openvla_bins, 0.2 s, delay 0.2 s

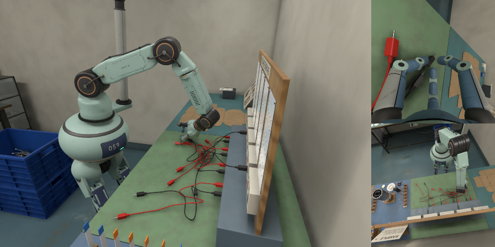R -5 60 1170, -46 33 82, 48 -69 55, 22, tips 0 -19 147, 16 9 147, -16 10 147. Base. Camera 556, -1 -92 -40

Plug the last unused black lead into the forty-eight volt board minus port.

126 129 132 128 128 128 27 128 133 128 124 125 128 132 125 128 128 128 128
